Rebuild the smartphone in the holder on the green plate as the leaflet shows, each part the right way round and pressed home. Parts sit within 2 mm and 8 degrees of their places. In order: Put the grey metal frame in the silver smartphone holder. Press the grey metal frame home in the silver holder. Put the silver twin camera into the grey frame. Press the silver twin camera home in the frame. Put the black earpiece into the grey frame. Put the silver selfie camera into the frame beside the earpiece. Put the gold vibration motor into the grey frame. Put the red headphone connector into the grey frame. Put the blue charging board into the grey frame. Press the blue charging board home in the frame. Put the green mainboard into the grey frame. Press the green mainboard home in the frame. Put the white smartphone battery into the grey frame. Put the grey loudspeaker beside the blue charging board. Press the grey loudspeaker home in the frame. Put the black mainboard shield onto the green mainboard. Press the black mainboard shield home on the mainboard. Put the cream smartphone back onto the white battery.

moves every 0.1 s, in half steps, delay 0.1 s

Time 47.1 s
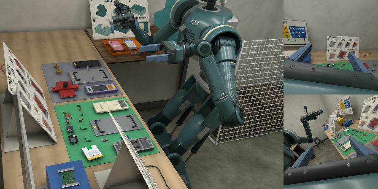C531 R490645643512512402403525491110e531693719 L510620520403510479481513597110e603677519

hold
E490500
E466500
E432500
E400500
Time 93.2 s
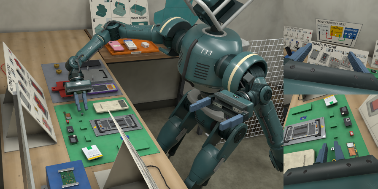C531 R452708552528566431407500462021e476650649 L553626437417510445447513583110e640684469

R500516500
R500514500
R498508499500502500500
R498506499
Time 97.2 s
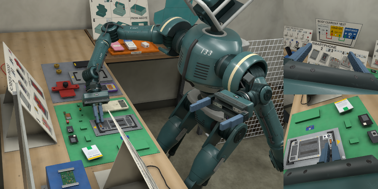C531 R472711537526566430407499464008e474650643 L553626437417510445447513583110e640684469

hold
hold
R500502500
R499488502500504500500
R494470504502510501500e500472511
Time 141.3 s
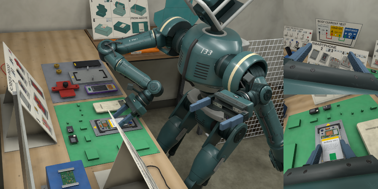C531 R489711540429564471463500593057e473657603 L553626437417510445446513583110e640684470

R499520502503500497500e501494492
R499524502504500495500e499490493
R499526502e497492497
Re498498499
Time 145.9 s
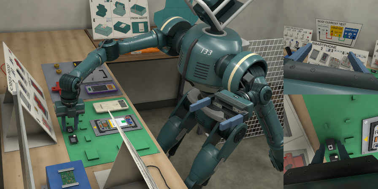C531 R442713524498600500593502536037e475651591 L553626437417510445447513583110e640684470

R499500502500500500500
R500500500
hold
R500500500500500500495
hold
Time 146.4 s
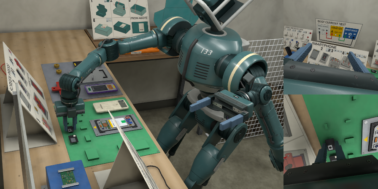C531 R442713524498600500593502536024e475651592 L553626437417510445447513583110e640684470

hold
R500486500500496500500
R502472501500490500500
R516462504500470500500
R532462511500450500500
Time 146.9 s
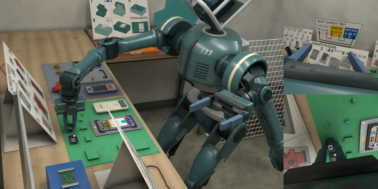C531 R443709525498600500591502542024e475650592 L553626437417510445447513583110e640684470

R547468517500434500500
R556480521500424500500
R557492519501422498500
R555496519501422498500
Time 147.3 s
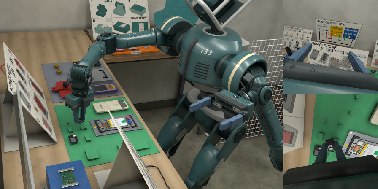C531 R453704528498600499560502580024e472648600 L553626437417510445447513583110e640684470

R555500519501420498500
R552500520500420500500
R551500519500422500500e495494522
R549500518501422498500e496492520
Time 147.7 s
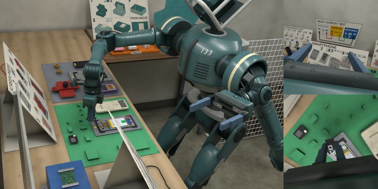C531 R464703532499600499506501600024e471648606 L553626437417510445447513583110e640684470

R550500516501420498500
R548500516500422500500
R547500517500422500500
R547500517500422500500
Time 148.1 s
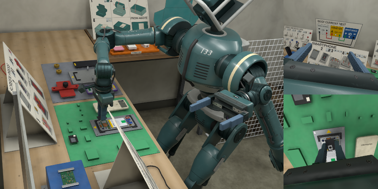C531 R475704536499600499449500586024e470646610 L553626437417510445447513583110e640684470

R550500516500422500500
R551500517500422500500
R552502520503420499500
R552504520503422499500
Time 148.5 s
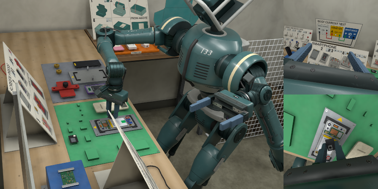C531 R486704539499600499410500544024e470646612 L553626437417510445447513583110e640684470

R557508519501420498500
R558512522500424500500
R552520520500432500500e501502498
R543526516501444498500
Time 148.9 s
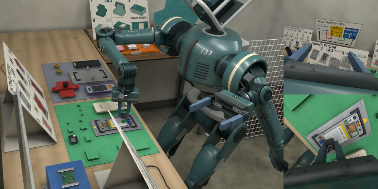C531 R498706544499600500401499489024e470647613 L553626437417510445447513583110e640684470

R528526510501462498500
R515524506500480500500
R506514502498490499500
hold
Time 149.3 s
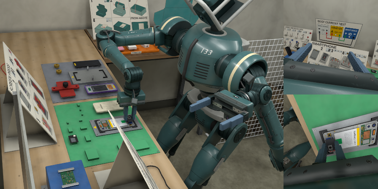C531 R503711546500600500407500464024e470649612 L553626437417510445447513583110e640684470

R498500499500500500500
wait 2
R500500500
hold
R500502500
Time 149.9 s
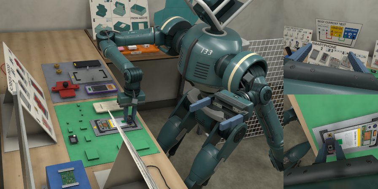C531 R503711546500600500407500464024e470649612 L553626437417510445447513583110e640684470

R500506500500498500500
R500508500
R500506500
R500504500
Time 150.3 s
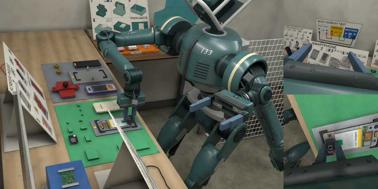C531 R503712546500600500407500463024e470649612 L553626437417510445447513583110e640684470

R500504500500500500510
R500502500500500500505
hold
R500496500
